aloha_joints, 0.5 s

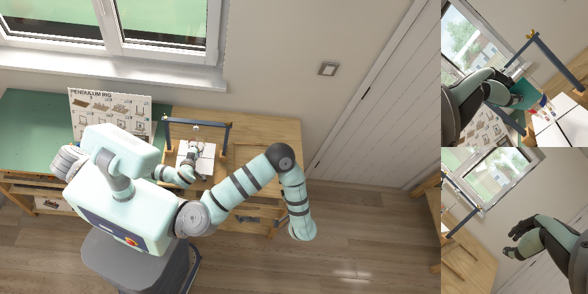R joints 115 51 139 117 -21 -144 -107, 337 -443 404, 56 32 -77, 67 38 64, 22, tips 12 22 104, 20 56 105, 5 57 105. L joints 34 2 -68 102 10 -137 132, 400 -37 264, 54 14 -83, -79 -27 -55, 0, tips 13 -33 105, 20 -45 105, 5 -45 105. Torso joints 411. Base. Camera -264 -364 1486, 51 16 -84, 41 -91 7
[0.598, 0.030, -1.186, 1.772, 0.179, -2.394, 2.296, 0.00, 0.013, -0.033, 0.105, 0.020, -0.045, 0.105, 0.005, -0.045, 0.105, 2.013, 0.884, 2.428, 2.038, -0.371, -2.514, -1.868, 0.27, 0.012, 0.022, 0.104, 0.020, 0.056, 0.105, 0.005, 0.057, 0.105, 0.411, 0.000, 0.000, 0.000]

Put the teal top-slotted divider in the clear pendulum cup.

[0.586, 0.029, -1.192, 1.754, 0.134, -2.426, 2.307, 0.00, 0.013, -0.036, 0.104, 0.020, -0.042, 0.106, 0.005, -0.044, 0.105, 2.012, 0.885, 2.428, 2.038, -0.371, -2.514, -1.868, 0.28, 0.013, 0.022, 0.104, 0.020, 0.056, 0.105, 0.006, 0.057, 0.105, 0.411, 0.000, 0.000, 0.000]
